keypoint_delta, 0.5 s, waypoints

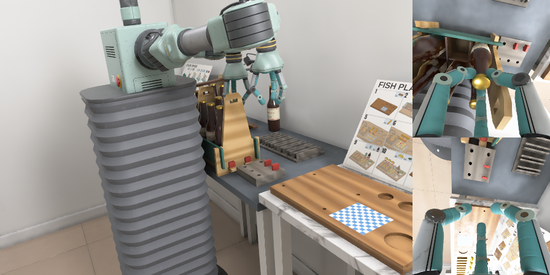R 176 243 1048, 5 100 6, 99 -6 10, 38, tips 0 -27 147, 23 13 146, -23 14 147. L 82 291 1247, -2 100 -2, 91 1 -41, 21, tips 0 18 146, 16 -9 145, -17 -10 147. Base. Camera 538, -4 31 95, 99 11 0

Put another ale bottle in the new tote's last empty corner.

R500500501495500498504499499t500500500i500500500m500500500 L500508500497500503505501499t499472483i467519474m535523470 B500500500
